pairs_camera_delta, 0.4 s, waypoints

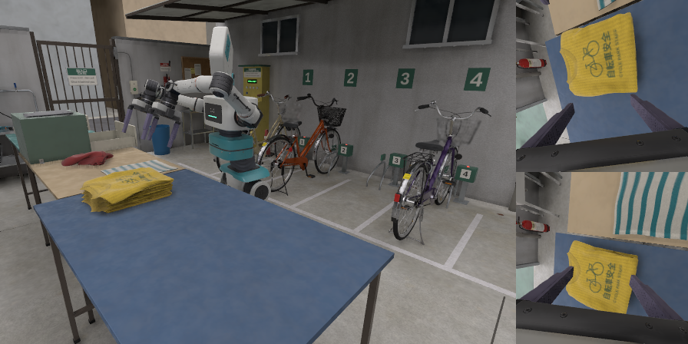R -621 -194 1505, -30 95 0, 64 20 74, 124. L -470 -144 1362, -31 95 1, 64 20 74, 124. Base. Camera 567, 1 -95 -31

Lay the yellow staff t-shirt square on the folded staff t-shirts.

R: position x=-13 y=-27 z=-21 rotation rx=+2.0 ry=+0.9 rz=-1.4 grip=+4 | L: position x=-12 y=-28 z=-22 rotation rx=+1.9 ry=+0.7 rz=-1.8 grip=+4 | base forward=+0 left=+0 turn_left=+0.0
